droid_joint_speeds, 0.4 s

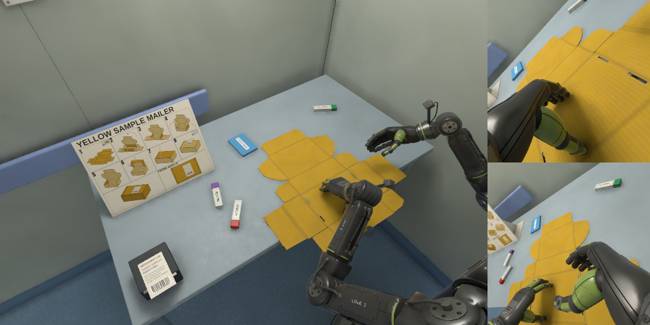R joints 29 30 -4 106 67 -80 67, 519 -159 931, -2 91 -41, 91 -15 -38, 62, tips 15 8 124, 21 86 125, 4 86 126, -12 86 122, -28 88 109. L joints 39 15 -51 108 14 -91 45, 485 16 796, 4 -1 -100, -98 19 -4, 89, tips 15 6 124, 21 -98 125, 3 -97 125, -12 -99 122, -28 -98 106. Torso joints 341. Base. Camera 123 568 1687, 59 -30 -75, -50 -87 -5

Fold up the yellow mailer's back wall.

[0.00, 0.00, 0.00, -0.01, 0.00, 0.00, 0.00, 0.35, 0.000, 0.000, 0.000, 0.000, 0.000, 0.000, 0.000, 0.000, 0.000, 0.000, 0.000, 0.000, 0.000, 0.000, 0.000, -0.18, 0.11, -0.18, 0.22, -0.56, 0.25, 0.17, 0.08, -0.001, -0.001, -0.003, 0.000, 0.000, 0.000, 0.001, -0.005, 0.000, 0.000, 0.000, 0.000, 0.000, 0.000, 0.000, 0.000, 0.000, 0.000, 0.000]
